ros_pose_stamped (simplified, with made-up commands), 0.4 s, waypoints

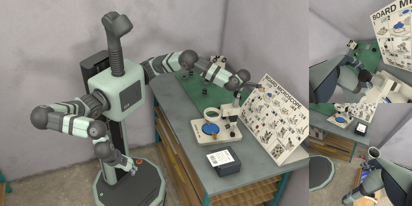R 379 -307 253, -48 5 -88, 71 60 -35, 81, tips 13 -10 103, 18 89 104, 3 90 105, -11 90 102. L 501 407 255, -1 1 -100, 59 -81 -1, 41, tips 13 -13 104, 20 -66 105, 5 -66 105, -8 -34 56. Base. Camera 1006 -756 1209, -53 56 -64, 75 67 -4
right_pose: {position: {x: 0.3793, y: -0.3071, z: 0.2529}, orientation: {x: -0.437, y: -0.865, z: 0.088, w: 0.232}}
right_gripper: {position: 0.0806}
right_thumb: {thumb_x: 0.0125, thumb_y: -0.0103, thumb_z: 0.1033}
right_index: {index_x: 0.0177, index_y: 0.0890, index_z: 0.1043}
right_middle: {middle_x: 0.0033, middle_y: 0.0895, middle_z: 0.1053}
right_ring: {ring_x: -0.0105, ring_y: 0.0899, ring_z: 0.1022}
left_pose: {position: {x: 0.5011, y: 0.4070, z: 0.2546}, orientation: {x: -0.951, y: -0.309, z: 0.005, w: 0.005}}
left_gripper: {position: 0.0408}
left_thumb: {thumb_x: 0.0130, thumb_y: -0.0126, thumb_z: 0.1042}
left_index: {index_x: 0.0200, index_y: -0.0661, index_z: 0.1053}
left_middle: {middle_x: 0.0054, middle_y: -0.0659, middle_z: 0.1054}
left_ring: {ring_x: -0.0084, ring_y: -0.0341, ring_z: 0.0555}
base: {forward: 0.0000, left: 0.0000, turn_left: 0.000}

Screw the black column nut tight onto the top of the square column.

right_pose: {position: {x: 0.3780, y: -0.3065, z: 0.2538}, orientation: {x: -0.437, y: -0.865, z: 0.088, w: 0.232}}
right_thumb: {thumb_x: 0.0125, thumb_y: -0.0102, thumb_z: 0.1033}
right_index: {index_x: 0.0178, index_y: 0.0890, index_z: 0.1043}
left_pose: {position: {x: 0.5025, y: 0.4055, z: 0.2546}, orientation: {x: -0.881, y: -0.474, z: 0.004, w: 0.005}}
left_thumb: {thumb_x: 0.0129, thumb_y: -0.0125, thumb_z: 0.1043}
left_index: {index_x: 0.0190, index_y: -0.0667, index_z: 0.1053}
left_middle: {middle_x: 0.0054, middle_y: -0.0655, middle_z: 0.1053}
left_ring: {ring_x: -0.0084, ring_y: -0.0343, ring_z: 0.0551}
base: {forward: -0.0002, left: 0.0001, turn_left: 0.000}
